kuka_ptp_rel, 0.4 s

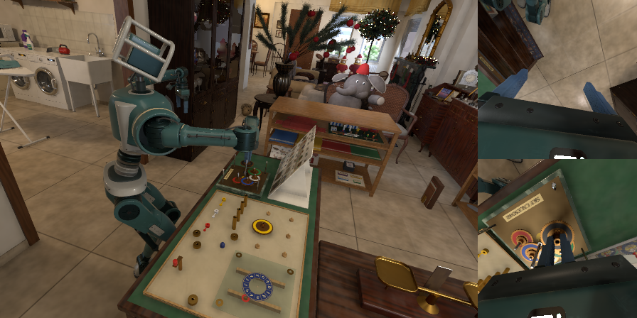R joints 92 32 -98 90 -88 83 -63, 502 -133 104, 1 0 -100, 86 51 1, 13. L joints 144 88 -121 128 -74 107 -133, 300 360 242, -1 0 -100, -9 100 0, 110. Torso joints 367. Base. Camera -107 -1097 714, 44 76 -47, 89 -46 9

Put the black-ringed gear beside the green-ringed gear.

R: PTP_REL {A1 -0.89, A2 -0.12, A3 -0.36, A4 -0.21, A5 -0.72, A6 -0.83, A7 0.00}
R: GRIP(0.3)
